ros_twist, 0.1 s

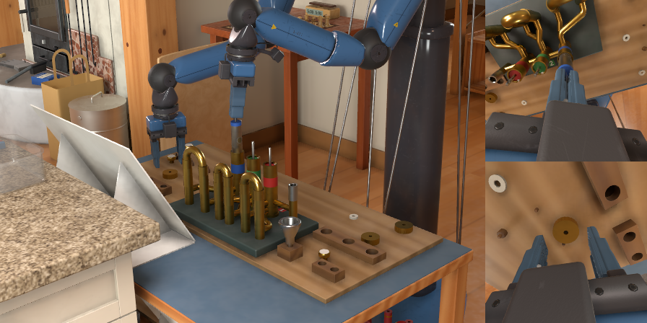R 546 -279 59, 0 0 -100, 93 -38 0, 56. L 547 2 257, 10 -6 -99, -49 -87 0, 5. Base. Camera 1667 1336 829, -60 -71 -37, -75 66 -3

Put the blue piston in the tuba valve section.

right_twist: {linear: {x: 0.000, y: 0.000, z: 0.000}, angular: {x: 0.00, y: 0.00, z: 0.00}}
right_gripper: {position: 0.056}
left_twist: {linear: {x: -0.002, y: 0.001, z: -0.104}, angular: {x: 0.00, y: 0.00, z: 0.00}}
left_gripper: {position: 0.000}
cmd_vel: {linear: {x: 0.000, y: 0.000}, angular: {z: 0.00}}
